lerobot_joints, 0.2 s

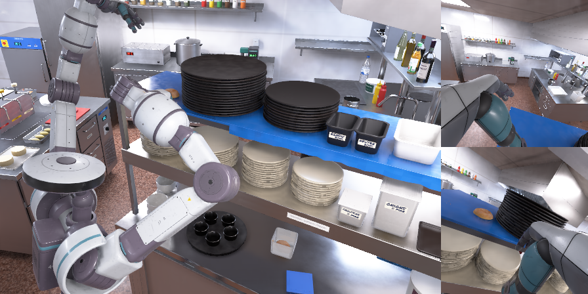R joints 141 25 -61 112 85 -102 81, 443 86 755, 29 17 -94, 93 16 32, 55, tips 21 7 153, 21 110 154, 8 54 93. L joints 168 46 -89 52 79 -106 65, 554 530 1022, 51 -36 -78, -59 -81 -1, 119, tips 21 14 152, 30 -130 154, 6 -130 154. Torso joints 541. Camera -107 -1055 1327, 51 70 -49, 81 -58 1
{"right_j1.pos": 141.2, "right_j2.pos": 24.8, "right_j3.pos": -61.5, "right_j4.pos": 111.8, "right_j5.pos": 84.7, "right_j6.pos": -101.8, "right_j7.pos": 81.0, "right_grip.pos": 46, "right_thumb_x.pos": 21.0, "right_thumb_y.pos": 6.6, "right_thumb_z.pos": 153.0, "right_index_x.pos": 21.4, "right_index_y.pos": 109.6, "right_index_z.pos": 154.5, "right_middle_x.pos": 8.4, "right_middle_y.pos": 54.4, "right_middle_z.pos": 92.9, "left_j1.pos": 168.2, "left_j2.pos": 46.4, "left_j3.pos": -88.8, "left_j4.pos": 51.8, "left_j5.pos": 78.9, "left_j6.pos": -105.6, "left_j7.pos": 64.5, "left_grip.pos": 100, "left_thumb_x.pos": 21.4, "left_thumb_y.pos": 13.6, "left_thumb_z.pos": 151.9, "left_index_x.pos": 29.9, "left_index_y.pos": -129.6, "left_index_z.pos": 153.6, "left_middle_x.pos": 5.8, "left_middle_y.pos": -130.1, "left_middle_z.pos": 154.5, "t1.pos": 540.6}

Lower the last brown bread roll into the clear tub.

{"right_j1.pos": 144.2, "right_j2.pos": 18.2, "right_j3.pos": -63.3, "right_j4.pos": 102.1, "right_j5.pos": 85.2, "right_j6.pos": -101.8, "right_j7.pos": 76.3, "right_grip.pos": 46, "right_thumb_x.pos": 21.0, "right_thumb_y.pos": 6.5, "right_thumb_z.pos": 153.0, "right_index_x.pos": 21.4, "right_index_y.pos": 109.5, "right_index_z.pos": 154.4, "right_middle_x.pos": 8.5, "right_middle_y.pos": 54.5, "right_middle_z.pos": 92.8, "left_j1.pos": 168.1, "left_j2.pos": 46.4, "left_j3.pos": -88.8, "left_j4.pos": 51.7, "left_j5.pos": 78.9, "left_j6.pos": -105.5, "left_j7.pos": 64.4, "left_grip.pos": 100, "left_thumb_x.pos": 21.3, "left_thumb_y.pos": 13.5, "left_thumb_z.pos": 151.9, "left_index_x.pos": 29.9, "left_index_y.pos": -129.6, "left_index_z.pos": 153.6, "left_middle_x.pos": 5.8, "left_middle_y.pos": -130.1, "left_middle_z.pos": 154.5, "t1.pos": 540.6}
